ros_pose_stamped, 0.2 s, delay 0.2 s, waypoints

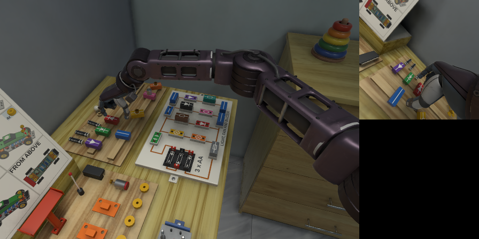R 595 -434 106, 0 0 -100, 100 -1 0, 37, tips 13 5 104, 13 73 105, 5 37 63, -8 34 56, -18 33 50. Base. Camera 332 23 568, 10 -71 -70, -99 -16 2
pose: {position: {x: 0.5946, y: -0.4343, z: 0.1060}, orientation: {x: 0.710, y: 0.704, z: -0.001, w: 0.002}}
gripper: {position: 0.0369}
thumb: {thumb_x: 0.0130, thumb_y: 0.0052, thumb_z: 0.1044}
index: {index_x: 0.0128, index_y: 0.0729, index_z: 0.1053}
middle: {middle_x: 0.0055, middle_y: 0.0365, middle_z: 0.0626}
ring: {ring_x: -0.0085, ring_y: 0.0337, ring_z: 0.0557}
little: {little_x: -0.0183, little_y: 0.0328, little_z: 0.0504}
base: {forward: 0.0000, left: 0.0000, turn_left: 0.000}

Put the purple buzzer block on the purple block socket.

pose: {position: {x: 0.5946, y: -0.4348, z: 0.1057}, orientation: {x: 0.710, y: 0.704, z: -0.001, w: 0.002}}
gripper: {position: 0.0368}
thumb: {thumb_x: 0.0130, thumb_y: 0.0050, thumb_z: 0.1042}
index: {index_x: 0.0129, index_y: 0.0736, index_z: 0.1055}
middle: {middle_x: 0.0054, middle_y: 0.0362, middle_z: 0.0620}
ring: {ring_x: -0.0086, ring_y: 0.0341, ring_z: 0.0548}
little: {little_x: -0.0179, little_y: 0.0330, little_z: 0.0498}
base: {forward: 0.0002, left: -0.0043, turn_left: 0.056}
